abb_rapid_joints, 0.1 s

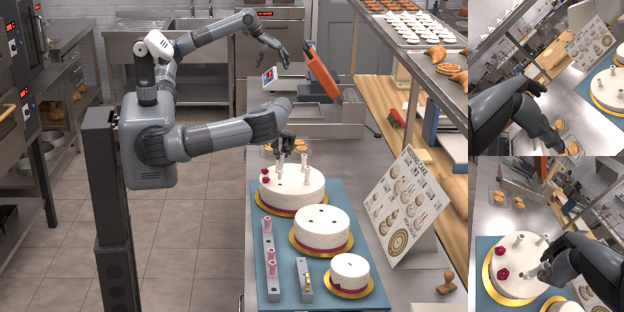R joints 99 33 -89 88 -104 51 -131, 516 148 247, -1 -1 -100, 81 59 -2, 16, tips 17 30 124, 25 63 125, 6 62 125, -14 43 56. L joints 56 105 -35 87 113 -74 -10, 545 513 480, 0 0 -100, -96 27 0, 96, tips 17 13 122, 29 -106 123, 6 -107 125, -18 -107 121. Torso joints 813. Base. Camera 148 -1612 1138, 10 89 -45, 99 -12 -2
T_ROB_R: MoveAbsJ [99.2,32.5,-88.6,88.4,-103.5,50.7,-130.7], vmax, fine, tool0;
T_ROB_R: g_MoveTo 15.6;
T_ROB_R: Set_thumb [16.8,30.5,123.9];
T_ROB_R: Set_index [25.0,63.1,124.7];
T_ROB_R: Set_middle [5.6,62.1,124.7];
T_ROB_R: Set_ring [-13.5,42.7,56.4];
T_ROB_L: MoveAbsJ [55.8,105.2,-34.8,87.4,112.8,-74.2,-10.2], vmax, fine, tool0;
T_ROB_L: g_MoveTo 96.0;
T_ROB_L: Set_thumb [16.9,12.7,121.9];
T_ROB_L: Set_index [29.1,-106.0,123.5];
T_ROB_L: Set_middle [5.6,-106.9,124.6];
T_ROB_L: Set_ring [-18.0,-107.0,121.0];
Set_torso [812.8];
Set_base [0.0,0.0,0.0];

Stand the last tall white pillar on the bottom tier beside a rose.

T_ROB_R: MoveAbsJ [98.0,30.1,-89.1,85.9,-104.8,48.9,-131.4], vmax, fine, tool0;
T_ROB_R: g_MoveTo 0.9;
T_ROB_R: Set_thumb [17.8,44.4,119.9];
T_ROB_R: Set_index [25.0,58.0,123.0];
T_ROB_R: Set_middle [5.6,54.7,121.7];
T_ROB_R: Set_ring [-13.4,42.5,56.7];
T_ROB_L: MoveAbsJ [55.8,105.3,-34.8,87.7,112.9,-74.1,-10.0], vmax, fine, tool0;
